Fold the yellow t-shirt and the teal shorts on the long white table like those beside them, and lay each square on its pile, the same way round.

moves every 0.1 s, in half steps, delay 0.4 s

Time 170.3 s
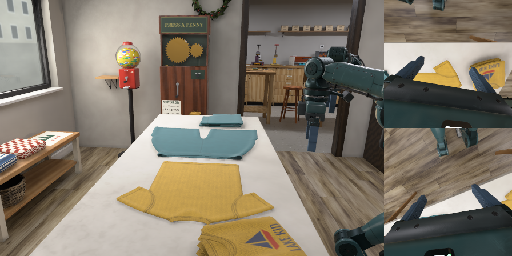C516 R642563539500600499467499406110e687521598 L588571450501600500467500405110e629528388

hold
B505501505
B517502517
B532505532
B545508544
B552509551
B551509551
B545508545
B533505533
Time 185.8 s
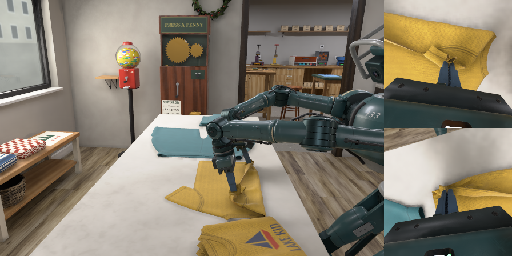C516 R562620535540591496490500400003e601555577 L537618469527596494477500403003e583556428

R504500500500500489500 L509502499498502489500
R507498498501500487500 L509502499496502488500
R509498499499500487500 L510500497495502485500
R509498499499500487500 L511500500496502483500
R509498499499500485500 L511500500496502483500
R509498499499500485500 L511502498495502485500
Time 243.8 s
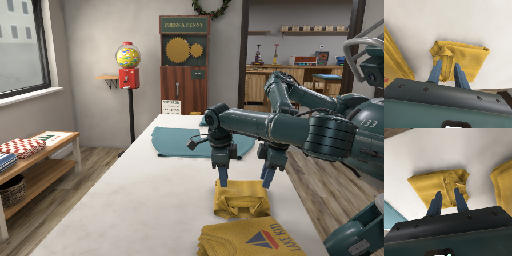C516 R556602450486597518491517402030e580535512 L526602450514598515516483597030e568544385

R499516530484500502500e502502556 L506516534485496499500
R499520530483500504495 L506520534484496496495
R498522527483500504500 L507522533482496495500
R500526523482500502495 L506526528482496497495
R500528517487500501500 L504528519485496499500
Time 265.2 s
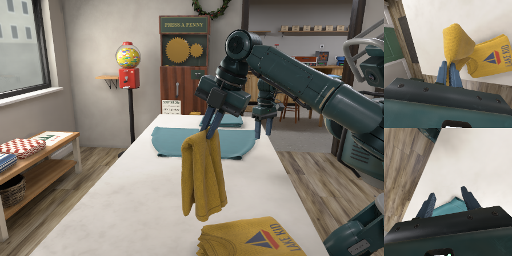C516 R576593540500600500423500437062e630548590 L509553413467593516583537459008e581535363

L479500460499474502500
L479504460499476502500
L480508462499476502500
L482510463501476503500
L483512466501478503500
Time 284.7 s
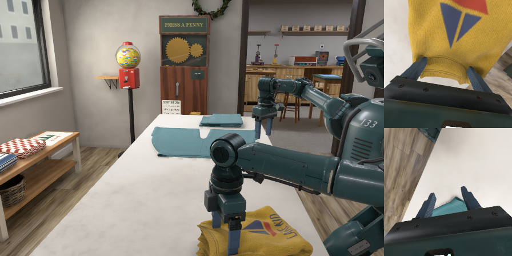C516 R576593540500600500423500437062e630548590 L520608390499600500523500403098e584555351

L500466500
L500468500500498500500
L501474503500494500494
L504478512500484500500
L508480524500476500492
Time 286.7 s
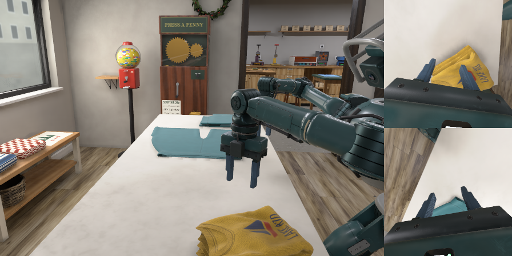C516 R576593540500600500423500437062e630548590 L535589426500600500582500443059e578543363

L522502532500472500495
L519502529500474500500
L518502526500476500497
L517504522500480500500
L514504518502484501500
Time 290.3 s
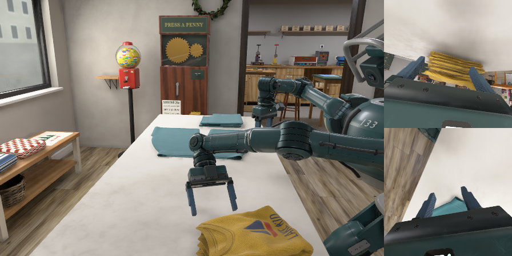C516 R576593540500600500423500437062e630548590 L518613427517567428597500523108e565558420

R489492455494516498500e472474483 L511470515518506503489
R489490451494518498500e467474479 L513466518522506504500
R488490446493520495500 L516466519522506504494
R487490444491520495497 L521464519524506505500
R486490441491522496500 L523464519525508503494
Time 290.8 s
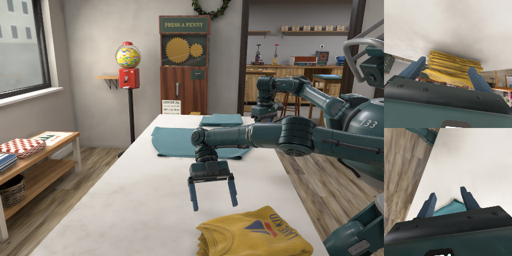C516 R575592534502600498419500442059e626545588 L519610428515572432598500521102e565553416

R486490441491522496500 L524466520526508504500
R488492442491522496497 L527470523528508504493
R490492443489522500500 L531472520533508504500
R490490443489520502500e482482480 L535474520535510503493
R489492444488518504500 L537474521537510504500
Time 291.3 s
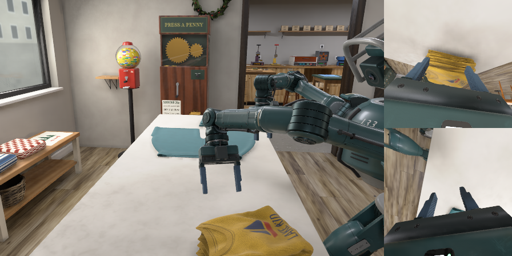C516 R571589521504600492410500456056e617539582 L523601433508584446599500515086e567541404

R488492446488518504497 L542476520537512504493
R490494447488518504500 L544476519536510505500
R491494450488518504500 L549478519536510505494
R493496452488518504500 L549482517535510503500
R491496456490518503497 L549484517533510502494
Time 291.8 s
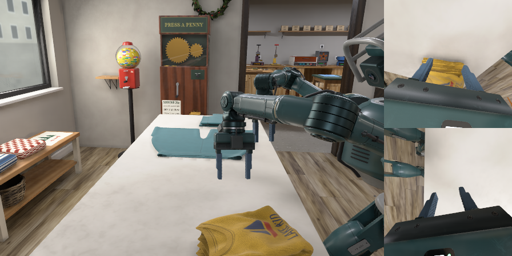C516 R568587505502598482403498475053e610535576 L532593439501596473600501506071e570535387

R492496460490516503500e491486484 L550486515531510503500e527508446
R493496463490514503500 L549488512529510503496
R495496468490514503500 L546490513527508502500
R496498473490512503500 L541494511525506503497
R496498477493510502500 L537496510521506502500
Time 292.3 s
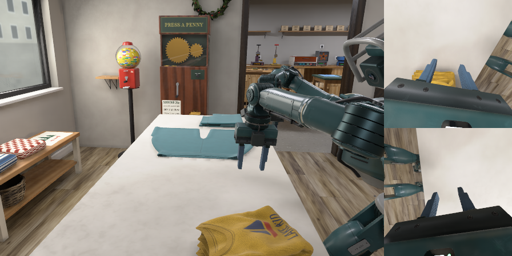C516 R565585490494596471400492494047e605533571 L546587444495599510600505496051e577537369

R498498482495508502497 L531498508517506500500
R498500489497506501500 L518500503
hold
L499498502502500501500
hold
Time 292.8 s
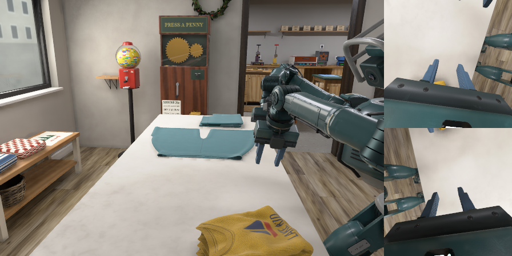C516 R564584482488593465401490507047e603531568 L558584447494594534599510491044e583541357

L500500500
hold
hold
B500501502
B501506508
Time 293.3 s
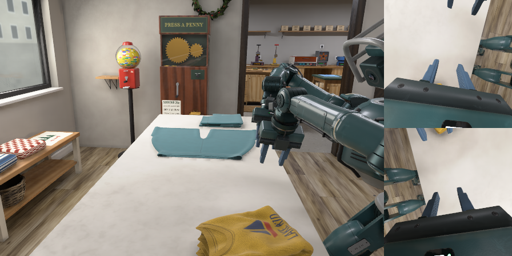C516 R563584481487592464401490510044e603530568 L560584448494592539599511490044e584542355

B503513517
B505520526
B505525534
B506530539
B506533543
B507534545
B506533545
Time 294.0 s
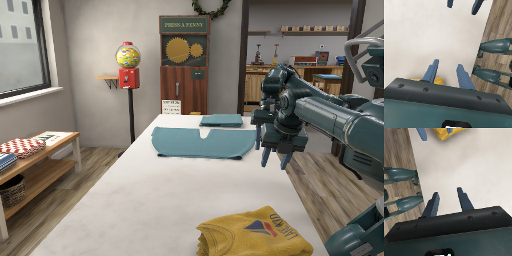C516 R561584471489592463401490505044e597530560 L559584438492592538599511495044e588542347

B506532544
B506530540
B505526534
B504520527
B503514520
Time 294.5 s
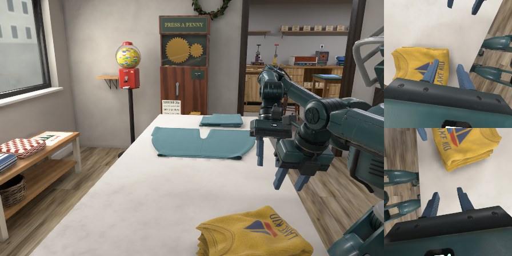C516 R556584438495592462401490489044e577530531 L559584405486592537599511511044e603542319

B502507511
R499500502
hold
hold
hold
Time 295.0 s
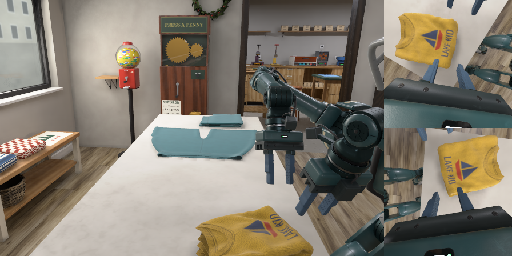C516 R556584413499592462403490477044e565530508 L563584381482592535597511523044e616542301

hold
hold
R498506499 L497508501
R496514499499500502500 L494516504499500502500
R494522498 L492522505
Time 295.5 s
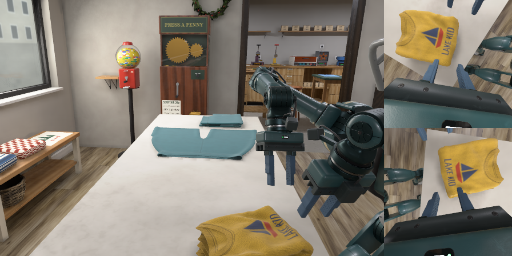C516 R556584412499592462403490477044e565530508 L563584380482592535597511523044e617542301

R494524498499500504500 L493524508499500502500
R493526497 L491526507499500504500
R493528497499500504500 L489528506499500504500
R493528497499500504500 L489528506499500504500
R493526495 L491526507
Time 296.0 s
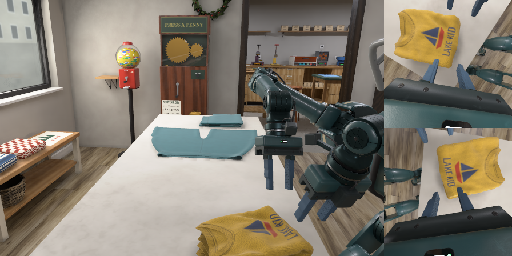C516 R555588412499592461403489477044e564531507 L562588381481592534597512523044e616543301

R495520496499500502500 L493522508500500504500
R494516498499500502500 L494518504
L496510500
R500504500
R500500500
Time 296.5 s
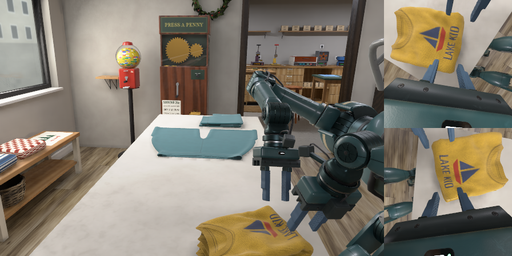C516 R553595411496592460404486477044e562534507 L560595383478592533596515523044e613545302

hold
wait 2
R500506500 L502504501499500497500
R503512499501502498500 L506510500
R504516500501500496500 L508516501501500496500
R504518500500500494500 L507518498502500494500
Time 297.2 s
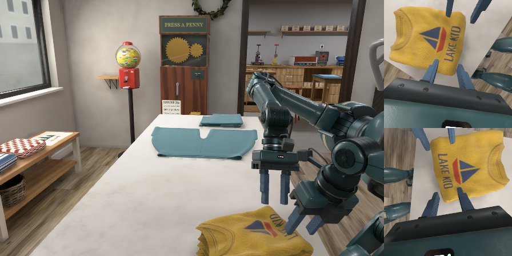C516 R552597411495592460404485477044e562535506 L559597384477591533596516523044e612546302

R502520501500500494500 L505522498502500494500
R500522500501500496500 L504522500501500496500
R500522500501500498500e497502492 L502522501
R500522500 L500524500
R500522500 L500522500
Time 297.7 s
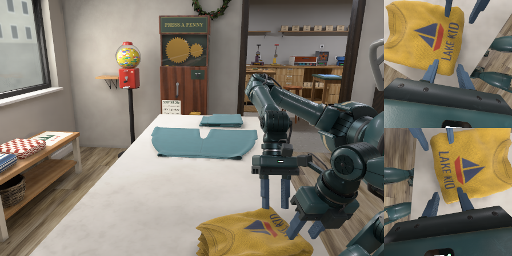C516 R553600411497592461403488477044e561536506 L560600384480592534596513523044e612548302

R500522500 L500520500
R500516500 L500518500e497502503
R500512500 L500514500e496500505
L500508500e500500500
R500506500
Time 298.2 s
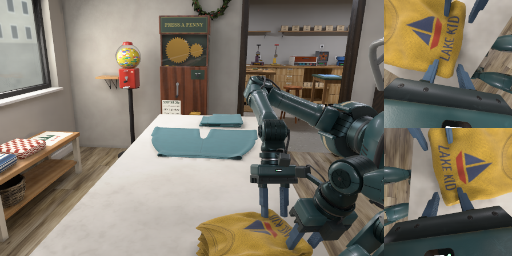C516 R553607411499592461403490477044e560538505 L561606383481592534597511523044e611551301

hold
L500506500499500497500
hold
hold
R498506499501500498496 L500504500501500498495
R496506500501500498491 L497504501501500498491
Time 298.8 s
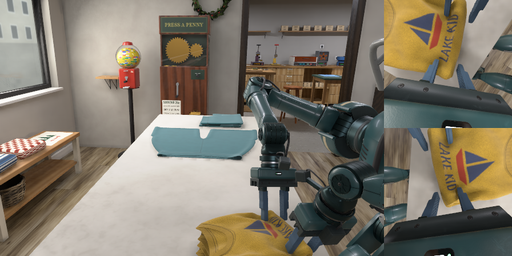C516 R553608411499592461403489477044e559539505 L561608383481592534597512523045e611551301

R496504500 L496504500
R500506500501500498496 L498506499501502498495
R498506499 L496504499
R498506499503500499495 L496504499499500497495
R498506499
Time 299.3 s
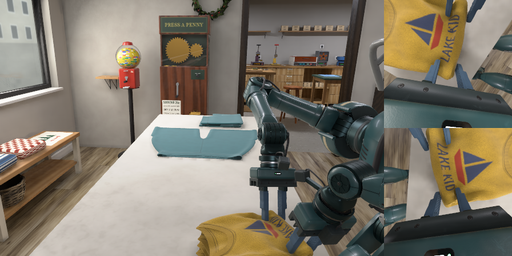C516 R552608411498592461403489478035e559539505 L560608383481592534596512524036e611551302

R498506499501500498495 L498506499501500498495
R498506499 L496506499
R498506499501500498495 L496504499501500498495
R496506500 L496504499
R496506500501498498491 L496506500499500497491
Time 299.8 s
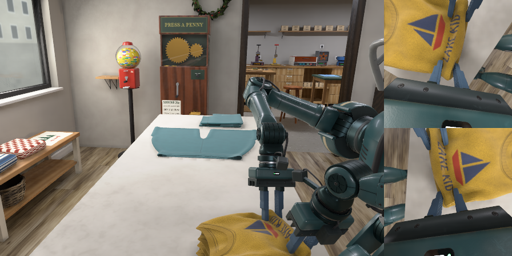C516 R552608410498592461403488478027e559539504 L559608383481592534597512523027e611551302

R494506500501500498491 L492506499499500497491
R493506497501500498495 L492506499501500498495
R494506498503500499495 L494506498501500498495
R496506499
hold
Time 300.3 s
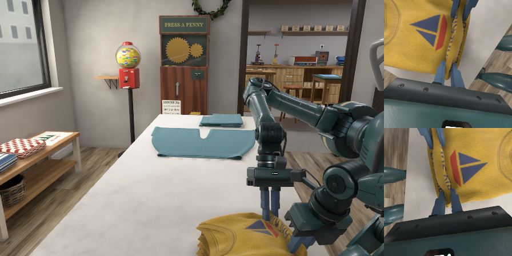C516 R550608410498592461403488477010e559540504 L558608383481592534597511523011e610551302

hold
hold
R496496499 L497498497500500500500
R496484500499500502500 L495486496499500502500
R494474500499500504500 L493476495
R496468500 L493468497499500504500
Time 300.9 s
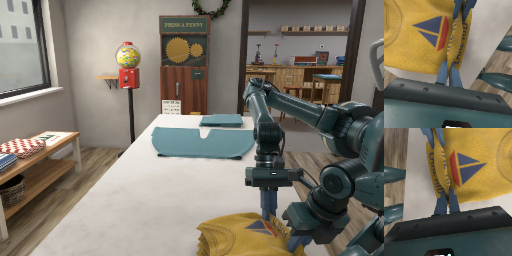C516 R550608410499592461403489477007e559540504 L557607383481592535597511523008e610551302

R494464498499500504500 L491464496498500506500
R492462499500500504500 L489462496
R488460498500502504500 L487460495497500503500
R486458497500502504500e510476497 L484458496497500503500
R482456497502500505500 L481456495496500505500
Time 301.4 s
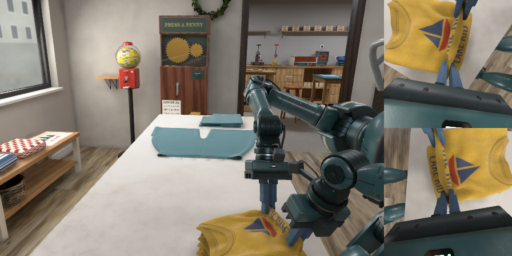C516 R549603410498592461403488477007e560538505 L556603382480592534597512523007e611549302

R478454496502500505500 L479454494
R475454493500500504500 L474454494496500505500e495474513
R471454493500500506500 L472454494496500505500
R469454492502500507500 L471454493496498505500
R468454490502502507500 L469454492496498505500
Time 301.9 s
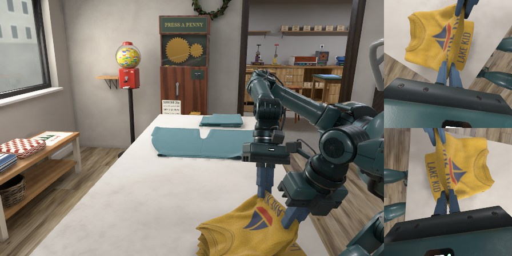C516 R545590409493592462404483477007e562533504 L551590381476592531596517523007e610545304

R465456491502502507500 L467454492496500505500
R465456491 L465454491498500506500
R461454489500500506500 L462454492498500506500
R459456491500500506500 L459456491496500505500
R457458490502502507500 L457458490496498505500
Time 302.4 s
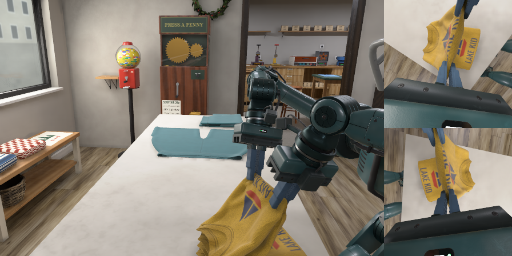C516 R537579407489592462405479478007e562529501 L544579379473592528595521523007e608539308

R456460487502502507500e501484470 L455460489498498506500
R456464487500500506500e501486470 L456464487498500506500
R455470489500500506500 L455468489496500505500
R452474490500500506500 L454474491495500507500
R453476488500500506500 L455478489
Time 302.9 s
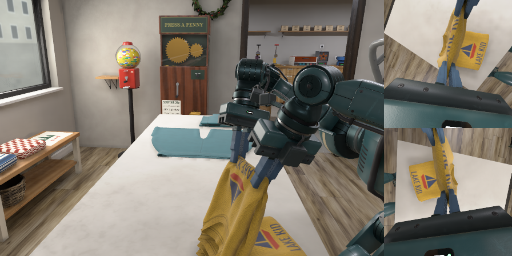C516 R525566405483592463406474478007e562526494 L532566376469591525594526523007e604535313

R456480487500502506500 L454480487500498506500
R456482487497502507500 L455482489500498506500
R455484489498500506500 L457484490498500506500
R455486489498500506500 L457486490498500506500
R459488489498500506500 L457488490498500506500
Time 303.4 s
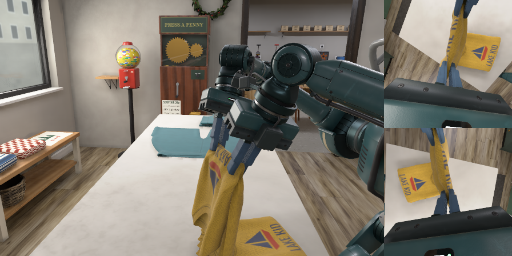C516 R514558402480591463407470478007e561525486 L521559374465591524593530522007e599532321

R461490489500500506500 L460490491498500506500
R462492492 L465492491
R465494491499500504500 L465494491500500504500
R469494492499500504500 L469496492500500504500
R474496494499500504500 L474496494499500504500
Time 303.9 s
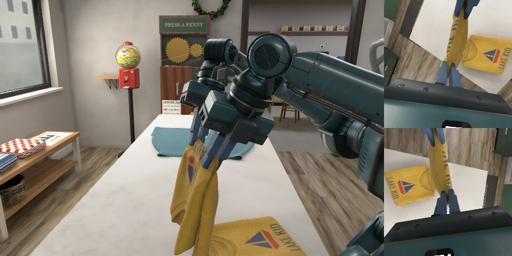C516 R501554399475589462409465479007e559526477 L508554370461589522591535521007e594532329

R484496496 L484496496
hold
R500500500499502502500
hold
L500500500
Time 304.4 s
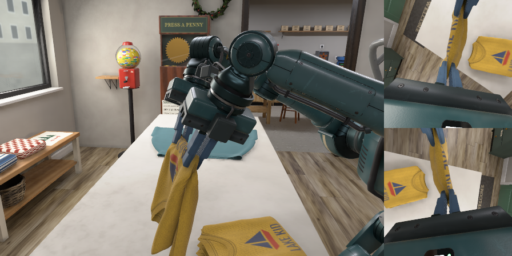C516 R493553397473588462410463478007e559528468 L500553368458588522590537521007e590532336

hold
hold
hold
hold
hold
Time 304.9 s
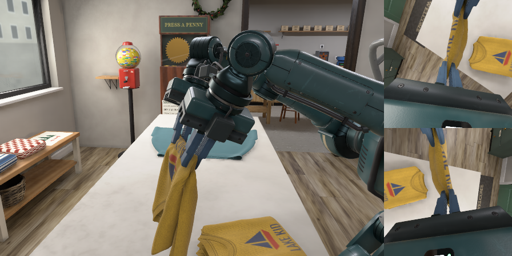C516 R493553397472588462410463479007e559528468 L499553368458588522590537521007e589532337

hold
hold
hold
R507544503500500504500 L508544501498500506500
R518584505499500508500 L518582505498500510500e524524426
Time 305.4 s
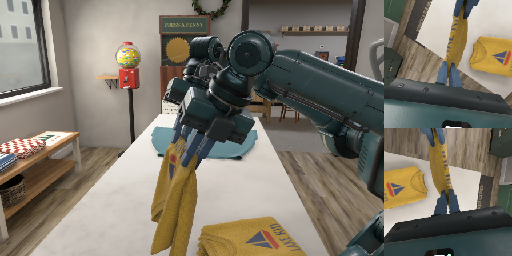C516 R493553397472588462410463479007e559528468 L499553368458588522590537521007e589532337

R524570505497500507500 L522570504e525520439
R526528506 L526530506500500504500
R529508507499500504500e508488531 L529510507
R531510508 L531508508499500502500
R531510508499498502500 L531510508499500502500
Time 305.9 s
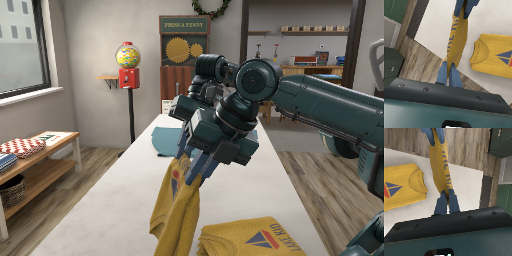C516 R495564397469587462411459479007e557530475 L502564369455587521589541521007e592535329

R532510510 L533510508499500504500
R535512509499500502500 L535510509
R537512510499500502500 L538512508
R539512511 L540512509502502501500
R541512509497500501500 L540512509501502503500
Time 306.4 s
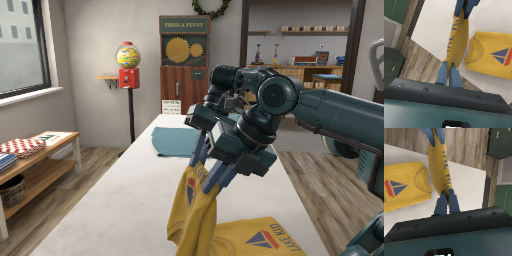C516 R503567399467586460412456479007e558529485 L510567371453586521588544521007e597536320

R541514509 L541514509
R541516511499498502500 L541516511
R541518511499498502500e512492524 L541518511502500501500
R541520511 L541520509501500503500
R541522509497500501500 L540522509501502503500
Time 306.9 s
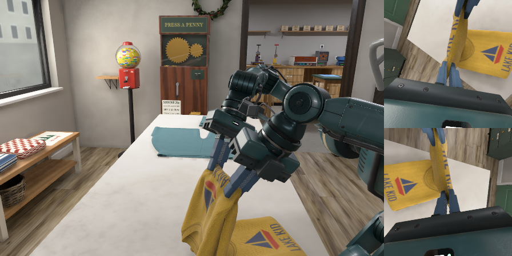C516 R514571402466585459413455480007e561528493 L520571373451584521587545521007e603536314

R539526511 L540526509
R537528510 L538530508
R537528510499498502500 L535528509501500503500e516502487
R535530509 L535530509e516502487
R533532508498500499500 L533530508
